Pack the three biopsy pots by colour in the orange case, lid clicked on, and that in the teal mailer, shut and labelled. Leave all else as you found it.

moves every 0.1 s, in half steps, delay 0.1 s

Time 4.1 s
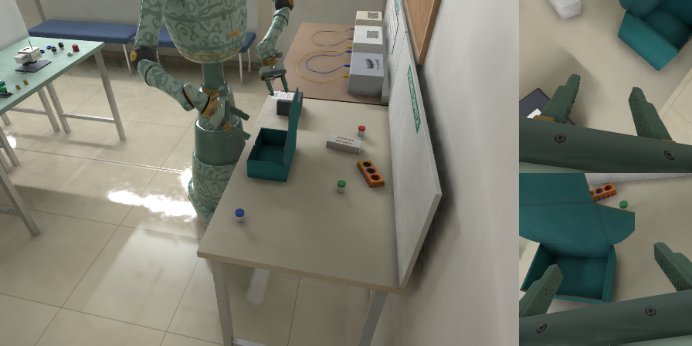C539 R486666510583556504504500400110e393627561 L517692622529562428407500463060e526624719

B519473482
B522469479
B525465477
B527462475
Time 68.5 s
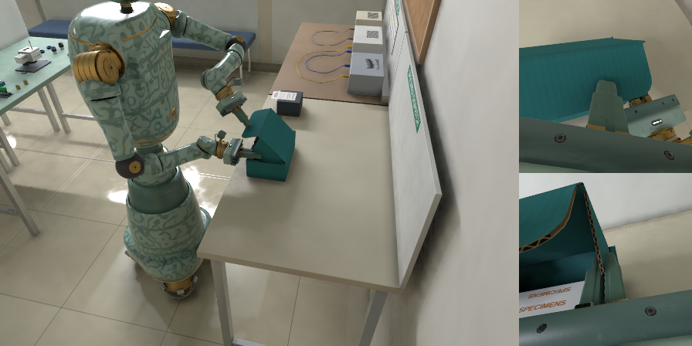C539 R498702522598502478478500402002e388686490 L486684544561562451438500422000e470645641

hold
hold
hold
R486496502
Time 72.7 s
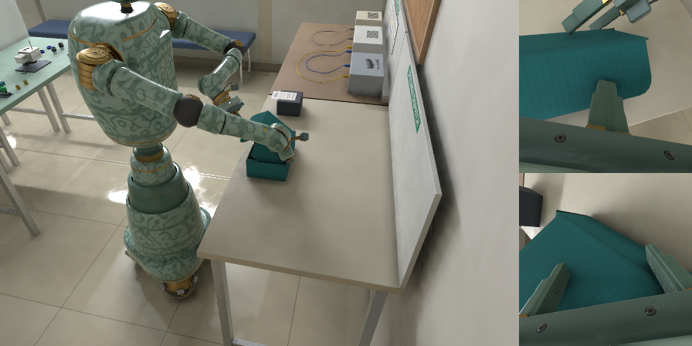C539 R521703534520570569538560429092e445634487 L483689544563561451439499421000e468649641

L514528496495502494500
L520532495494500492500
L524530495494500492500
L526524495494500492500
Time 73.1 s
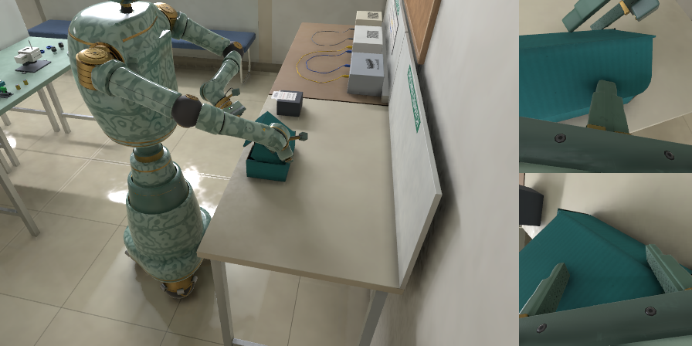C539 R520702534520570569538559429092e444633485 L486695543565555448438500421000e466652641

L531516495495500494500
R498500501500500500497 L531514497496500495500
R497502503499496498500 L522518499
R496502506499492494500 L507524501
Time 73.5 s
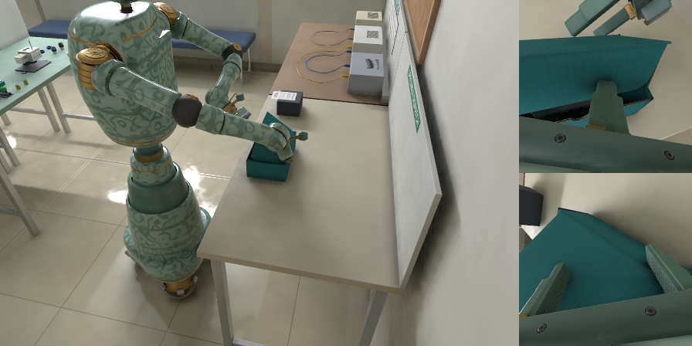C539 R520702534520570569539559429090e444633485 L492698542568550446438499422000e466653642

R495504509498490490500 L498528501
R493504510497488488495 L498526501
R493504510497486488500 L496520502
R493504510497486488496 L495512503
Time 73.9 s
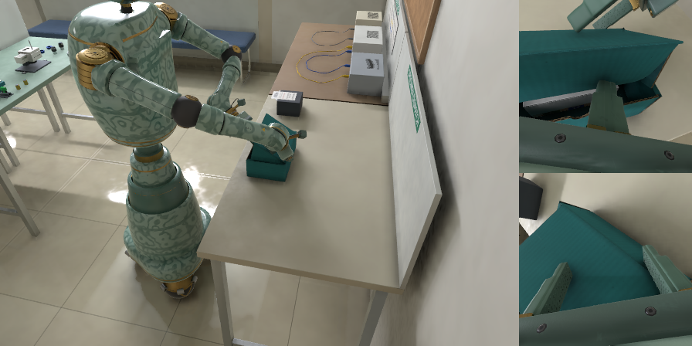C539 R519703535520570569549554431085e444634485 L492704543568550446438500422000e464655641

R493506510496484486500 L488506503e501502497
R493510510496482482497 L484500503
R493512510493480481500 L476496505
R492514510493480481496 L468492508
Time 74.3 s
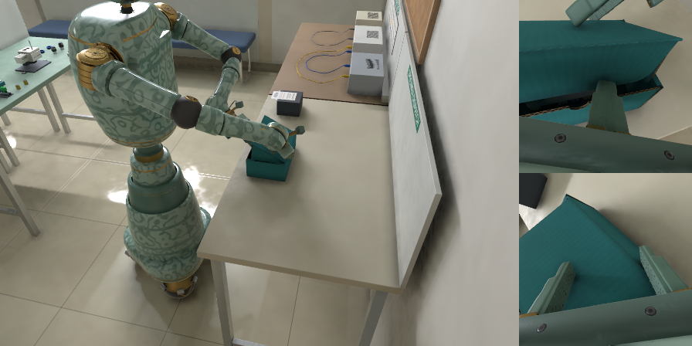C539 R519703537520569570562546436079e444635485 L489705543567551446438500422000e464656641

R492514512493478479500 L465488510500498500500
R494514511491476476497 L466488507503500503500
R496512511490474474500 L471488504503500503500
R496512511492472473496 L478486504503500503500
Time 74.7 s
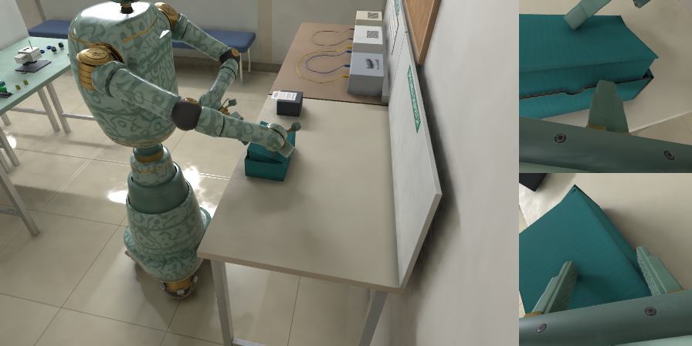C539 R518705539520569569578532446072e444636485 L482703545567552447438500421000e462658643

R497512512490470469500 L486490504
R499514512489468467500 L495494503
R500512509492474473500
R498512505494482483500 L497498499
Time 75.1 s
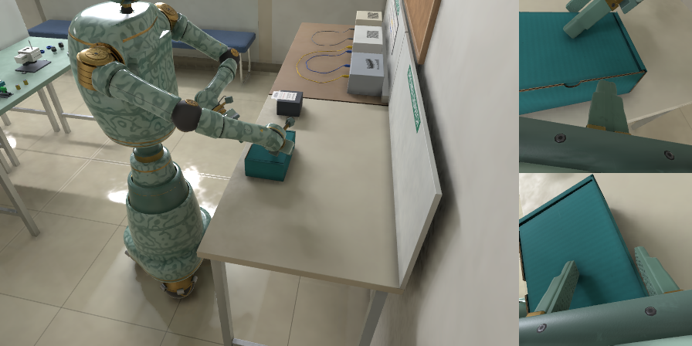C539 R518706541520569570592511463068e444638487 L479701546567553448438500421000e462658643

hold
R502516499496496495500
hold
hold
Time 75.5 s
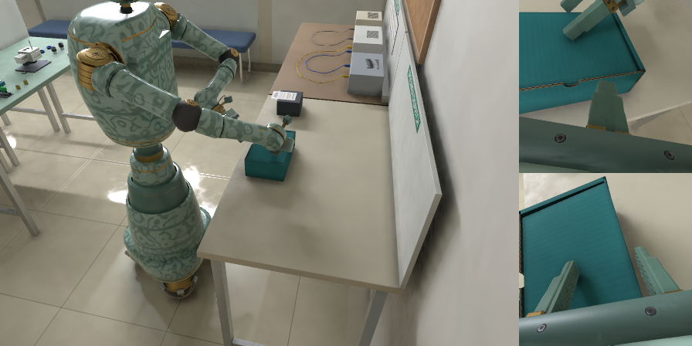C539 R517706542519568571594507468068e444638487 L479701546567553448438500421000e462658643

R499516498
hold
L504500500
hold
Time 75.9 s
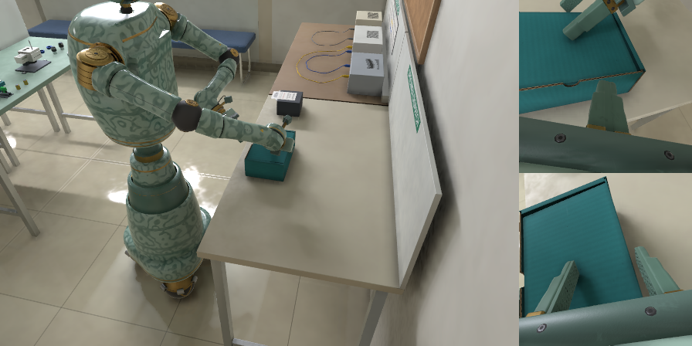C539 R517706542519568571594507468068e444638487 L479701546567553448438500421000e462658643

hold
hold
R505492497 L505500520488488508540
R508468494 L507502545478476514540
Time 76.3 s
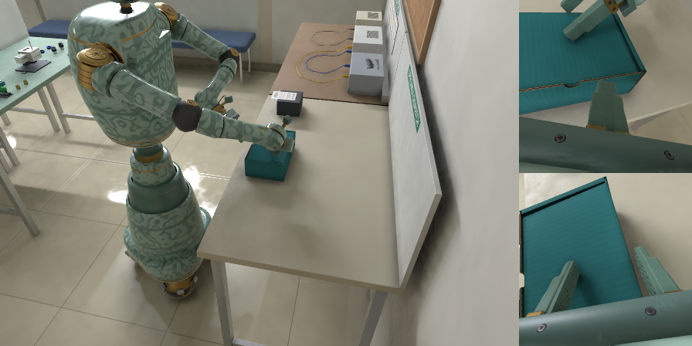C539 R517706542519568571595507468068e444638487 L479701546567553448439499421000e461659645

R505448487498504496500 L512504578470470516531
R493446470500508496500e487454442 L515504603465468516500
R472454449505516496500 L518504620466468518500
R455464431510524493500 L520504625466468518500e454468611
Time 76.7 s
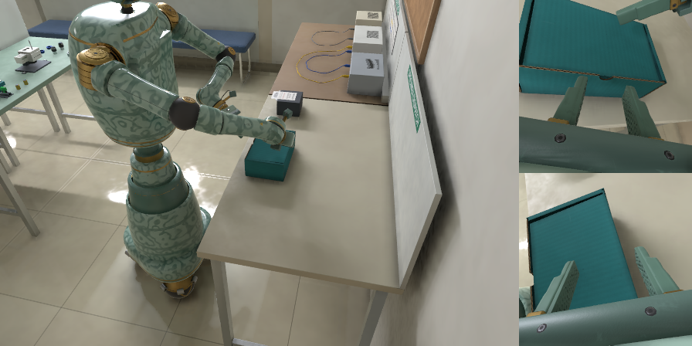C539 R517696537523569569593504464068e440629474 L482702564571551451459473413043e453659664

R435482420514530491500 L523504626464468517500e452462606
R423494419516532491500 L522502624464466517500e448458597
R419500420515536489500 L525500625464464519500
R421498415512538488500 L525498627464462519500
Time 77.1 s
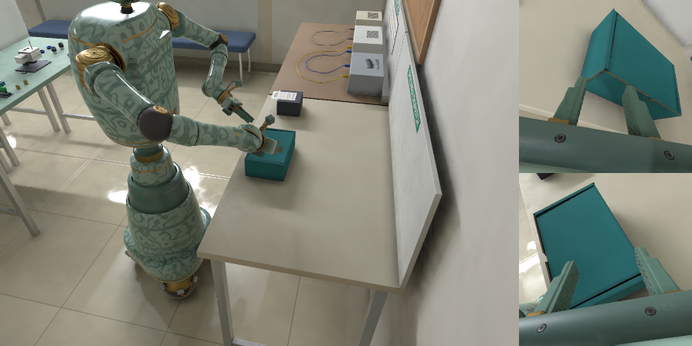C539 R503693520543560567583503444068e420627450 L487703591576549456486446417043e442649685

R428494410509540491500 L521498627464462517500
R437488406506542493500 L519496628464462517500
R447482410502542495500 L517494629463464515500
R459482420500540496500 L513494628463464515500
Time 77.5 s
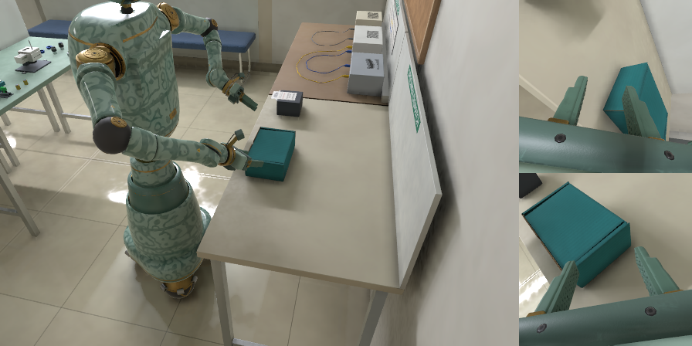C539 R488691501566553553562502421068e400621439 L492702618580548465516426434043e430636699

R473486442499534498500 L509492630462464513500
R486492465499526498500e481480493 L509492626462464513500
R496498482497514499500e489494496 L514498612464466512500
L520502592465468510500
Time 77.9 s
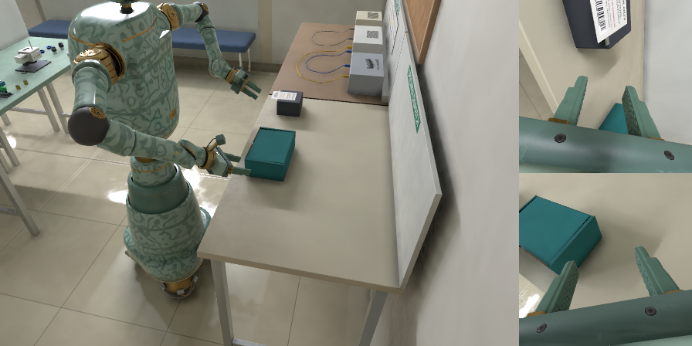C539 R483689490578551537542501409068e394616437 L494701645583548473537415464043e422622705

R502500499 L528508560470472507500
L529512529478480506500
L519510509488490503500
hold
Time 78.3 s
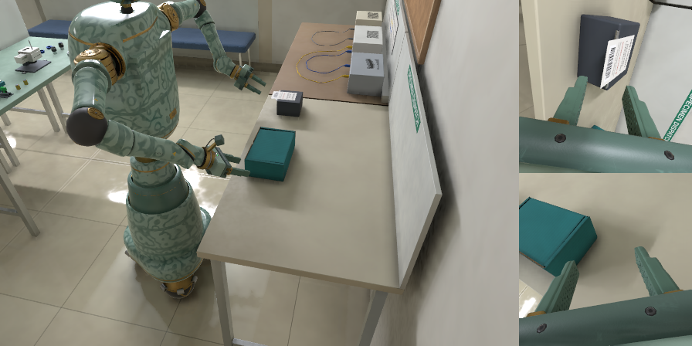C539 R483689489578552536542500409068e394616437 L500703656585548478546412488043e422622705

hold
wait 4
L497498499
hold
hold
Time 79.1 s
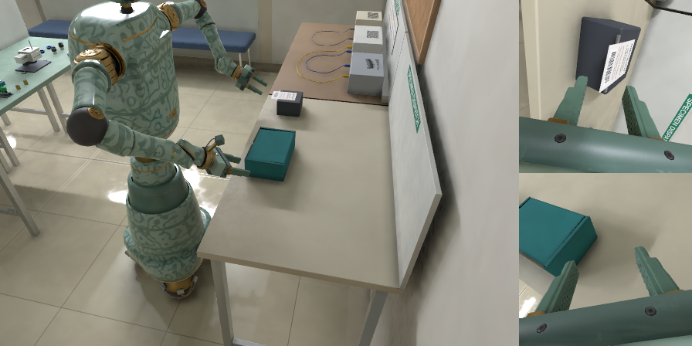C539 R483689489578552536542500409068e394616437 L500703656585548479546412489043e422622705

hold
L519510498499496498500
L540518495499494498500
L545518493499494498500
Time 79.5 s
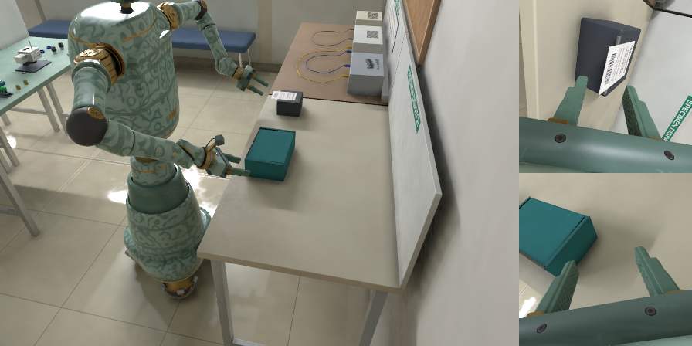C539 R483689489578552536542500409068e394616437 L504705655586547480546412490043e424626704

L541512492500496500500
L534508493
L531504495
L518502496e513504494
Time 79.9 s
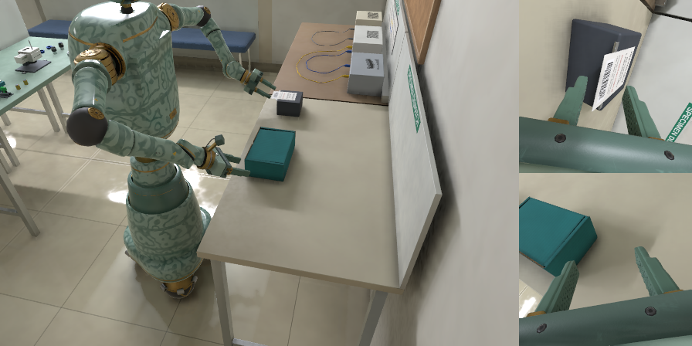C539 R483689489578552536542500409068e394616437 L512707654586547482546412491043e427631701

hold
hold
L496500502500498500460
L498498501500498500460
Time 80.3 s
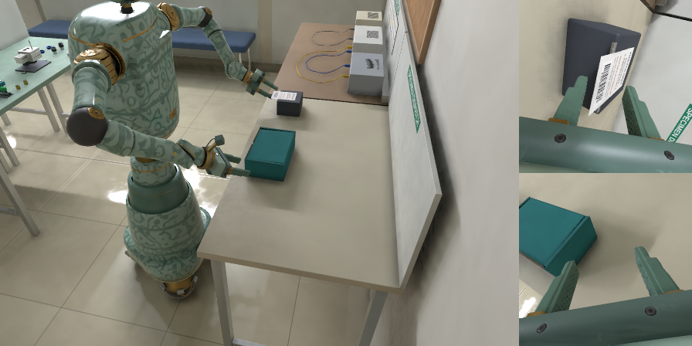C539 R483689489578552536542500409068e394616437 L513707654587547482546412491029e428631701

L500498500500500500471
hold
hold
hold
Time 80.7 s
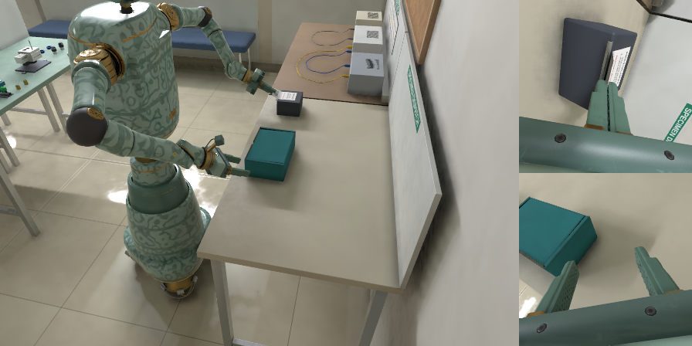C539 R483689489578552536542500409068e394616437 L513706654587546482545411491000e428631701

L495492503
L492470502
L486438504
L484416503
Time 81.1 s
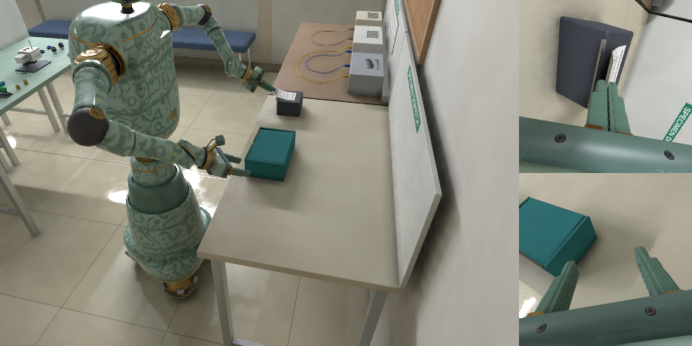C539 R484689489578552536542500409068e394616437 L512700654587547482546412491000e426626703

L488410497
L491416486
L495436460
L498460428
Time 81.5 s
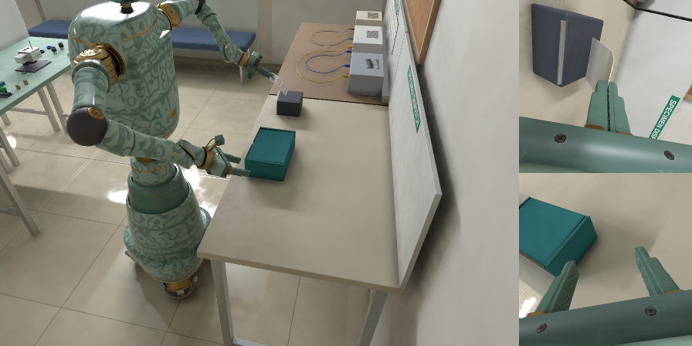C539 R483689489578552536542500409068e394616437 L509683651586547482546412491000e421617706

L500488399
L499506384500502500500
L495512375e569584453
L493512374499502498500e571586439
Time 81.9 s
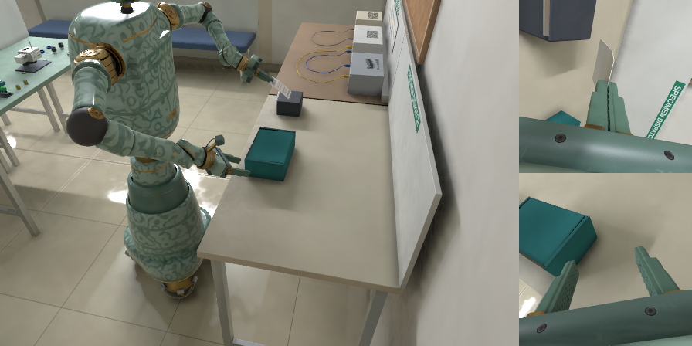C539 R483689489578552536542500409068e394616437 L509683627586547481546412490000e433631699

L492508372e568586427
L490504373e564584418
L487498376499502498500
L484496375
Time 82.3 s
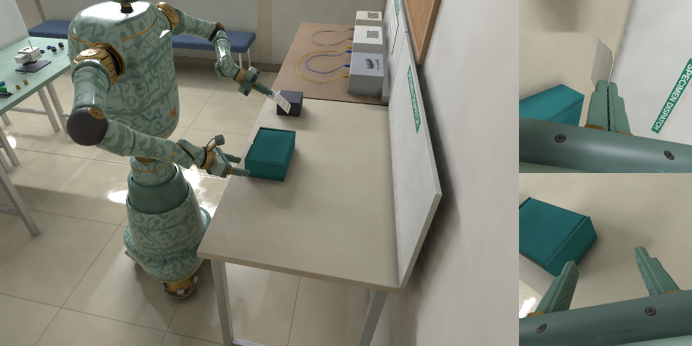C539 R483689489578552536542500409068e394616437 L507684600586546480545411490000e446649682

L484490375500502500500
L486486374500502500500e540554385
L487486376e533544379
L485488377500502500500e523538377
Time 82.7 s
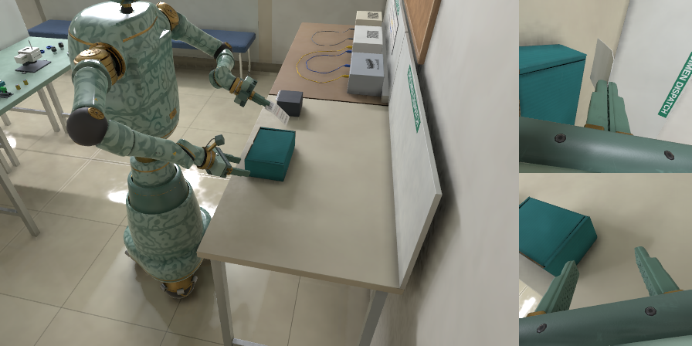C539 R483689489578552536542500409068e394615437 L504681573586546479545411489000e455662657

L486494383e513530384
L488502398500502500500e506520398
L492518429e500512434
L495528460498502501500
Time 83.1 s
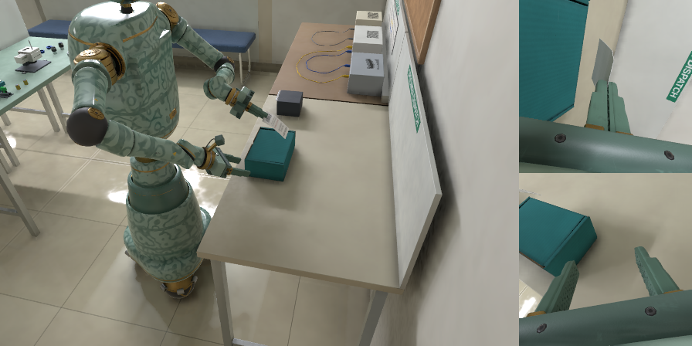C539 R483689489578552536542500409068e394616437 L502682552586546479545411488000e456666635

L498520486
hold
L498500501
hold
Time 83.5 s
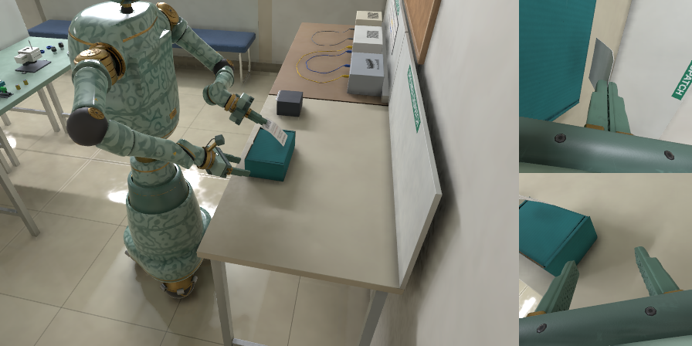C539 R483689489578552536542500409068e394616437 L501685550586547478545412489000e456667634

L500502500
L500516496
L502530490
L498536492
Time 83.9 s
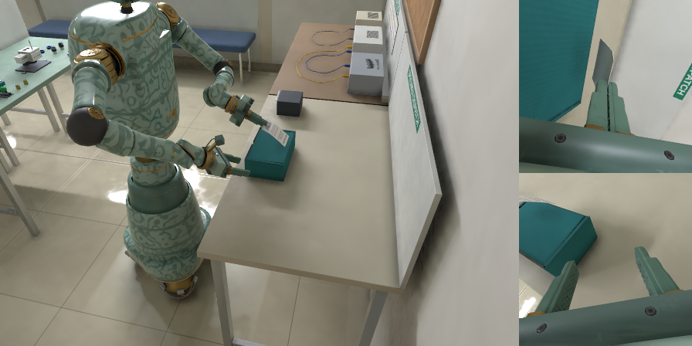C539 R483689489578552536542500409068e394616437 L502688549586547478545412489000e455667633

L495532498
L486530504
L481528507
L481530507
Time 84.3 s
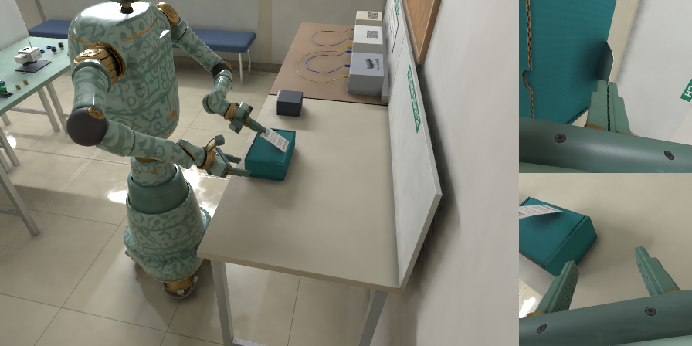C539 R483689489578552536542500409068e394616437 L499695549586547478545412489000e453670634

L484530503
L488528503e496504500
L490524502
L493520503
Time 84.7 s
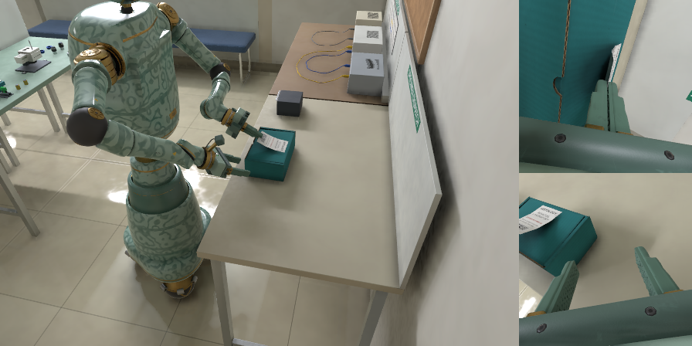C539 R483689489578552536542500409068e394616437 L497701549586546478545411489000e452671634

L494516501500500500513
L496506502
L498494501500500500514
L500490500
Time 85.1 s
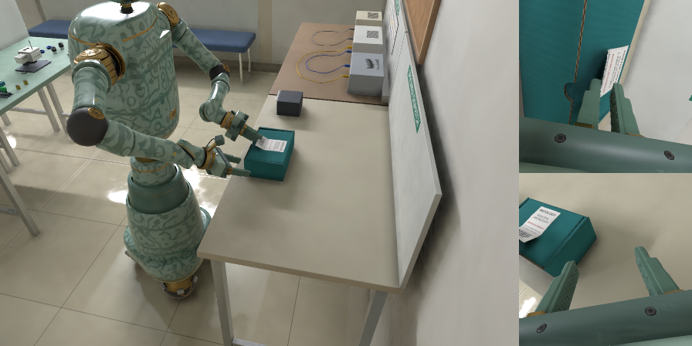C539 R483689489578552536542500409068e394616437 L496703550586547478545411489022e451672634

L498490501
L486488504
L473484508
L460478509
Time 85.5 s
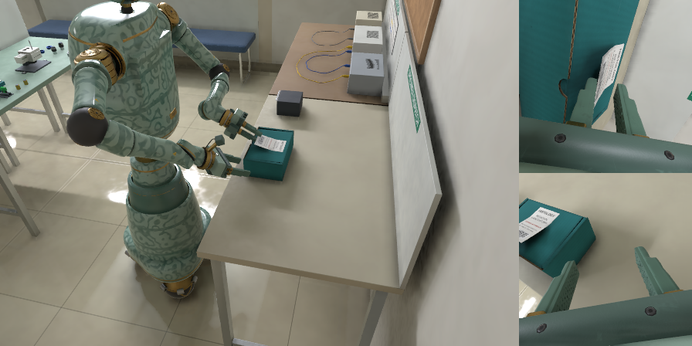C539 R483689489578552536542500409068e394616437 L493700550586547478545412489022e450672635

L460476509501500502500
L488478503505498515500e500500496
L522484496509498529478e518486483
L537494490510500535500e527480477
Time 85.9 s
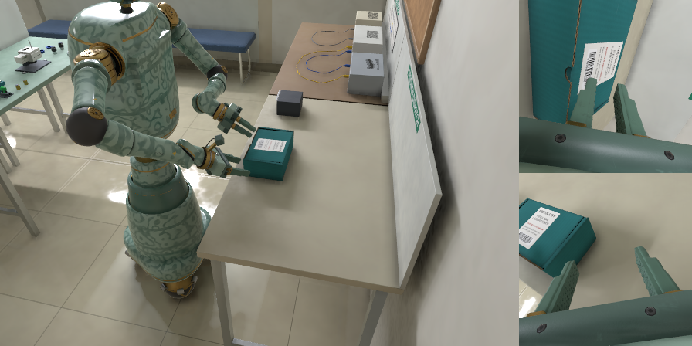C539 R483689489578552536542500409068e394616437 L491696551580556480555417486017e449673634

L535504490509500533500
L522504494506500522500
hold
hold
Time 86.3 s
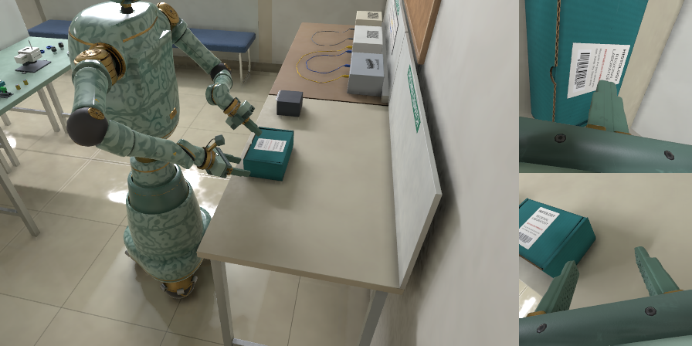C539 R483689489578552536542500409068e394616437 L496697549570569483567428483000e453670631

hold
hold
hold
L504518500
L511534499
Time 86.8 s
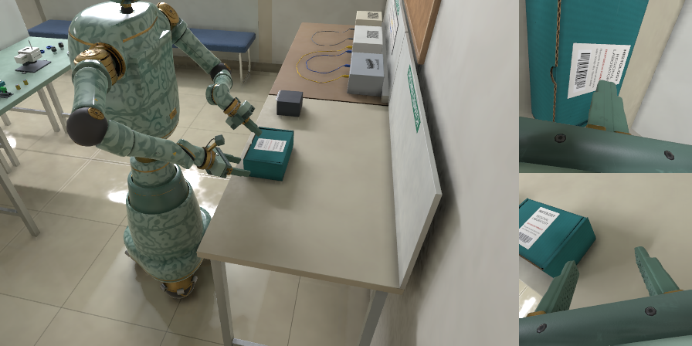C539 R483689489578552536542500409068e394616437 L496698549570569483567428483000e453670631

L513538499
L510534498
L504532498
L502528499
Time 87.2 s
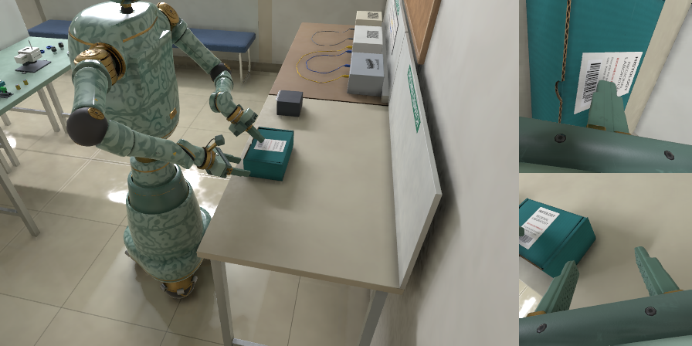C539 R483689489578552536542500409068e394616437 L498706549570569483567428483000e452670631

L500516500
L501510502
L508492498
L520476495
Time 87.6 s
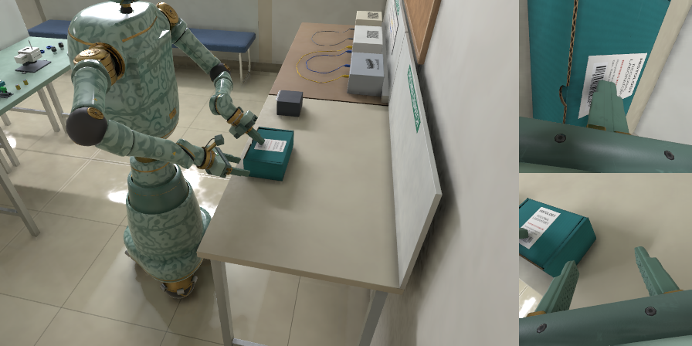C539 R483689489578552536542500409068e394616437 L499706549570569482567428483000e452670631

L542480492
L551500487
L537518490
L515524495e506492495
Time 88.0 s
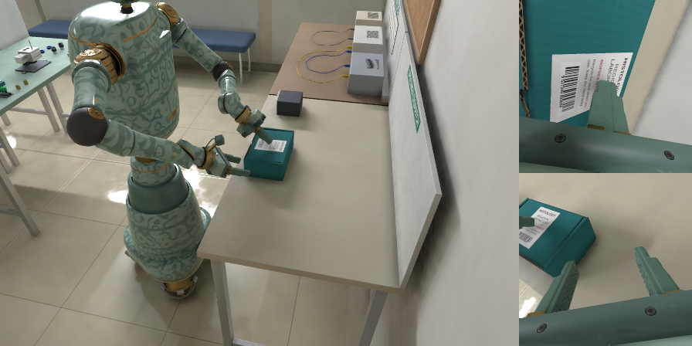C539 R483689489578552536542500409068e394616437 L508706547570569483567428483000e456667628

L501516502
L499510503
L506492499
L519476498
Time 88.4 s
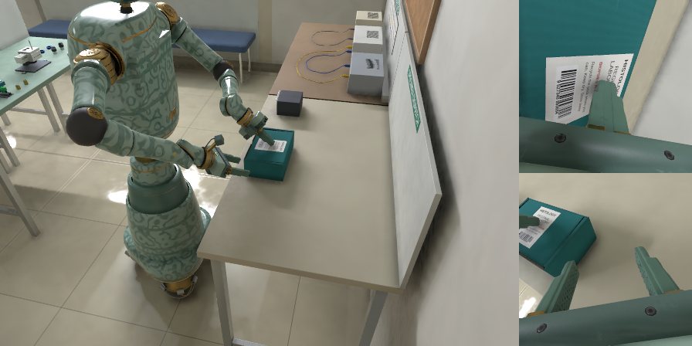C539 R483689489578552536542500409068e394616437 L508706546570569482567428483000e456666628

L541480492
L551500487
L537518490
L514526496
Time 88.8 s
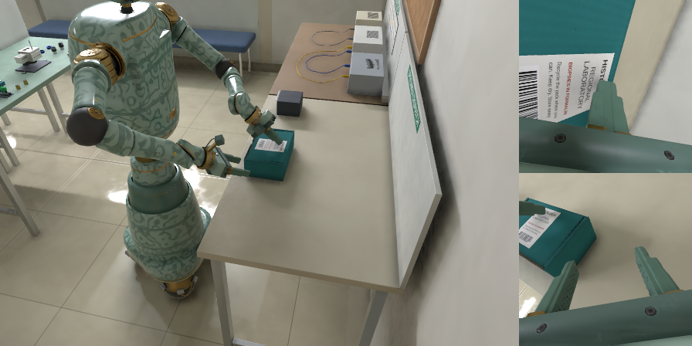C539 R483689489578552536542500409068e394616437 L517705544570569483567428483000e459663624

L500518500
hold
hold
L498488501
